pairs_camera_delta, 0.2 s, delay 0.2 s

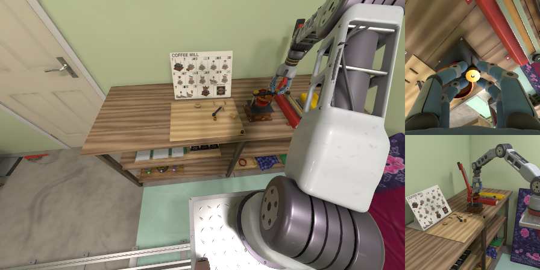R 437 -265 790, 0 60 80, 83 45 -33, 17, tips 19 -16 147, 18 16 147, -18 16 147, -18 -16 147. Base. Head -6 54. Camera 672, 0 -58 -81

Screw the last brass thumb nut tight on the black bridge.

position x=+0 y=+0 z=+0 rotation rx=+0.5 ry=-34.2 rz=-45.9 grip=+1 thumb thumb_x=-1 thumb_y=-1 thumb_z=+0 index index_x=+0 index_y=+0 index_z=+0 middle middle_x=+0 middle_y=+0 middle_z=+0 ring ring_x=+0 ring_y=+0 ring_z=+0 | head pan=-0.1 tilt=+0.0
